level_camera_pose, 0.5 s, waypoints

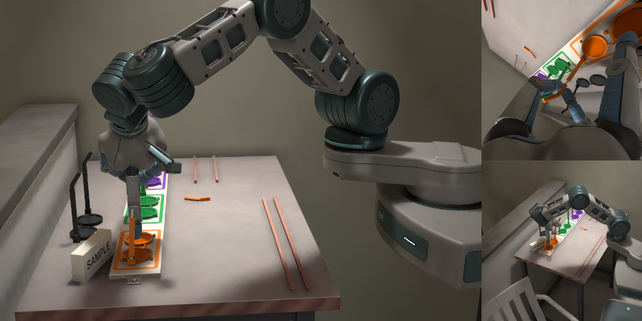R -188 373 1065, -7 76 64, -99 -1 -10, 4, tips 0 -11 157, 117 0 145, 0 13 157, -109 0 150. Base. Camera 494, 0 31 95, 100 0 0
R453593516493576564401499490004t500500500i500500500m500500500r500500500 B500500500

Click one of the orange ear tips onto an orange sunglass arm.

R453594516493576564401499489000t500503498m500495497
